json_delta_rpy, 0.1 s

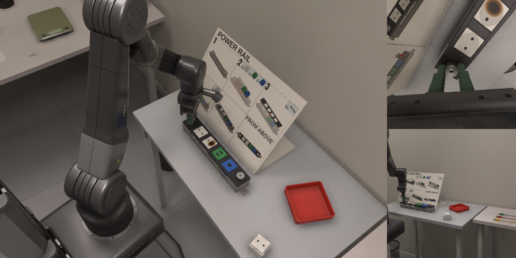R 469 73 65, 0 0 -100, -87 -49 0, 22. Camera -56 -481 1005, 42 44 -80, 72 -69 0

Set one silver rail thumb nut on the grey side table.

{"arm": {"position": {"x": 0.0, "y": 0.1, "z": 0.0}, "rotation": {"roll": -0.1, "pitch": 0.1, "yaw": 11.1}, "grip": 0.00}}
